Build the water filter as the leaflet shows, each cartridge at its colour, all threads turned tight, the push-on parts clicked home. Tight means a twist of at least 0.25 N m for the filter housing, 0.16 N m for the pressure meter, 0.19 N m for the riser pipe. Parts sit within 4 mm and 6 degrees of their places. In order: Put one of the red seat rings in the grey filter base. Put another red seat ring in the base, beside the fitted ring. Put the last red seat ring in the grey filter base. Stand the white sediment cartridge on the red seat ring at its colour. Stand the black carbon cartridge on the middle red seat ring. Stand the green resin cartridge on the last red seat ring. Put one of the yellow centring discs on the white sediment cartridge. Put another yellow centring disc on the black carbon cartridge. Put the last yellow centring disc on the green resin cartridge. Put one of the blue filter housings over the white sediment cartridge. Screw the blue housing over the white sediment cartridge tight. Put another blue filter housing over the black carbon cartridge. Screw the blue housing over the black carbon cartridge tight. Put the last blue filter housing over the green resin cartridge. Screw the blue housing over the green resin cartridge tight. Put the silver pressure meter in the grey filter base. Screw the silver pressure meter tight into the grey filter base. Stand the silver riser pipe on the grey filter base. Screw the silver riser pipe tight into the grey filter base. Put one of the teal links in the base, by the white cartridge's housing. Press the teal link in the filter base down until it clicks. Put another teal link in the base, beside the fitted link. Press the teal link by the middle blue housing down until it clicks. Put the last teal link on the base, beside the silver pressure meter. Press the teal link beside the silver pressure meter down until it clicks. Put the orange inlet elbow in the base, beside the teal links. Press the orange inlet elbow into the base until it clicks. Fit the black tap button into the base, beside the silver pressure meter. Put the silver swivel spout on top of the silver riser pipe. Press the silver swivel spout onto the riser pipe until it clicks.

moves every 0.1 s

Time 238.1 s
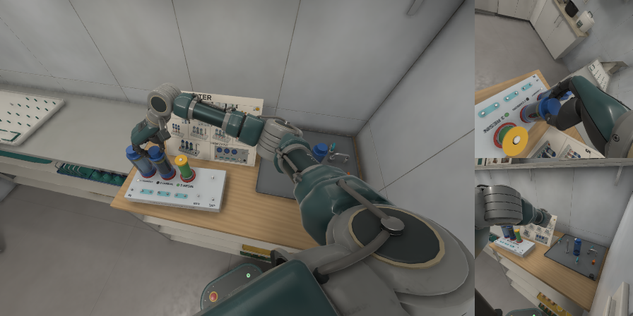C556 R425630344500600504404501473032t513523624i523568626m506571626r490543556l478542551e526593327 E473556

R500501498500555500500
R500501498501556500500
R501501499501557500500t504517496
R502501499501557500500
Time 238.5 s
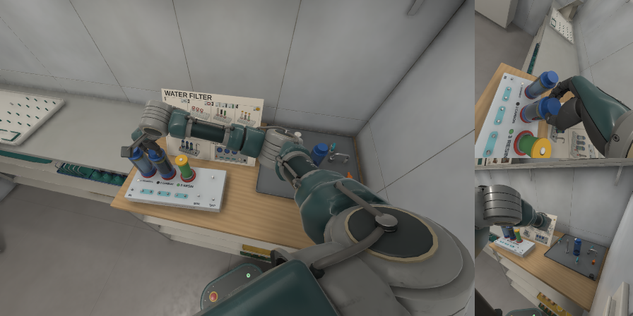C556 R425630344503600503416501555032t514524624i524569626m506572626r490543556l478542551e526599323 E473556

R502501498500557500500
R503501498500557499500
R504501498500558499500t501515496i498488497e452503482
R504501497500555499500e452499482
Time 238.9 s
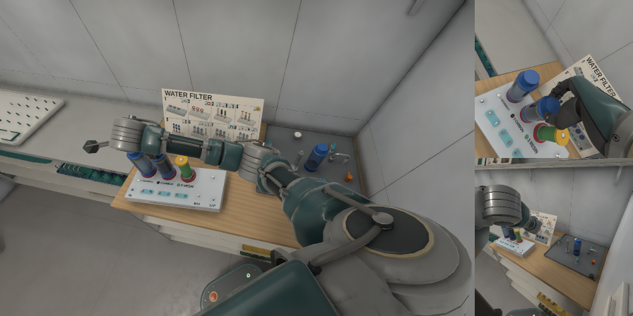C556 R425630345503600500479501598032t518524624i524571626m507572626r490543556l478542551e511603316 E473556

R504501496500538499500e466497487
R505501496500517498500t497515496
hold
R505501496499501499500
